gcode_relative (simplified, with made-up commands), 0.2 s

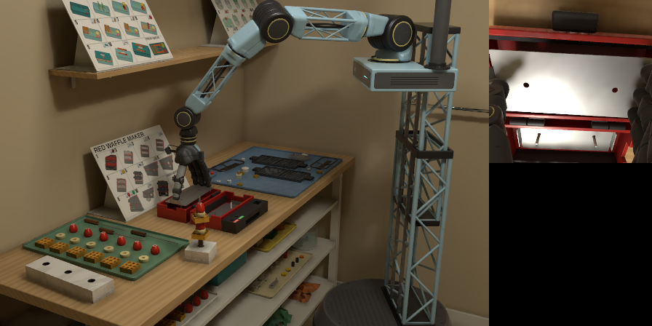R 824 149 91, 0 0 -100, -47 -88 0, 152, tips 0 -88 178, 30 90 178, 0 89 178, -30 90 178. Camera 612 2224 825, 0 -96 -29, -100 0 0

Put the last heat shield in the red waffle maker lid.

G91 G1 X0.1 Y-1.3 Z-4.9 A0.6 B-0.2 C-0.4 S152.3
M100 (ring) 0.0 -1.2 0.0
